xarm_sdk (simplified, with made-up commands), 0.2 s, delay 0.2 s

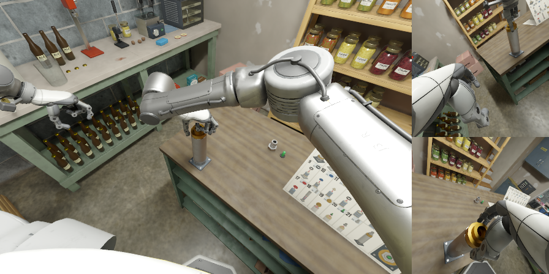R 552 177 214, 1 0 -100, 40 -92 1, 67, tips 11 7 134, 26 90 135, 7 90 135, -10 44 65. L 434 600 252, -4 -6 -100, -86 50 0, 37, tips 13 -14 128, 16 -88 129, 7 -47 80, -11 -43 71. Base. Camera 129 27 708, 62 18 -76, 28 -96 0
right.set_servo_cartesian([552.5, 177.0, 213.9, 179.6, -0.3, 23.4])
right.set_gripper_position(547)
right.move_thumb(11.5, 7.1, 133.7)
right.move_index(26.3, 90.2, 135.3)
right.move_middle(7.4, 89.8, 135.4)
right.move_ring(-10.5, 43.7, 65.5)
left.set_servo_cartesian([434.2, 600.0, 252.2, 179.9, -4.3, -120.2])
left.set_gripper_position(305)
left.move_thumb(13.2, -13.9, 127.5)
left.move_index(16.1, -87.9, 129.0)
left.move_middle(7.0, -46.8, 79.8)
left.move_ring(-10.6, -43.3, 71.3)
base.move(0.0, 0.0, 0.0)

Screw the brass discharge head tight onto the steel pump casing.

right.set_servo_cartesian([553.4, 177.6, 213.8, 179.5, -0.1, 36.1])
right.set_gripper_position(537)
right.move_thumb(11.5, 9.2, 133.8)
right.move_index(25.5, 91.3, 135.6)
right.move_middle(6.4, 91.3, 135.4)
right.move_ring(-10.5, 43.7, 70.7)
left.set_servo_cartesian([433.9, 599.9, 252.4, 179.9, -4.3, -120.2])
left.move_thumb(13.1, -13.8, 127.5)
left.move_middle(7.0, -46.6, 79.7)
left.move_ring(-10.6, -43.6, 70.5)
base.move(0.1, 0.0, 0.0)
